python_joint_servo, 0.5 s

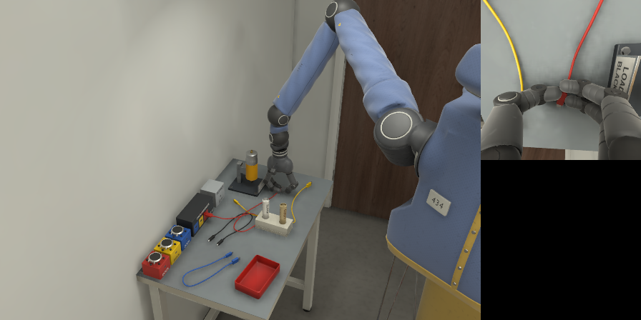R joints 51 126 -114 114 -32 5 139, -3 -805 3, -2 7 -100, 40 -91 -7, 0, tips 0 -10 158, 15 7 156, -15 18 160. Torso joints 746. Base. Camera 1133 430 1243, -50 -67 -54, -79 61 -2
arm.servo_j([0.882, 2.208, -1.996, 1.985, -0.556, 0.080, 2.425])
arm.gripper.move(0.000)
arm.move_thumb(0.000, -0.010, 0.158)
arm.move_index(0.015, 0.007, 0.156)
arm.move_middle(-0.015, 0.018, 0.160)
torso.move(0.746)
base.move(0.000, 0.000, 0.000)

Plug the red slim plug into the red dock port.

arm.servo_j([0.870, 2.220, -1.975, 1.994, -0.569, 0.093, 2.425])
arm.move_thumb(0.000, 0.000, 0.152)
arm.move_index(0.015, 0.006, 0.156)
arm.move_middle(-0.015, 0.006, 0.156)
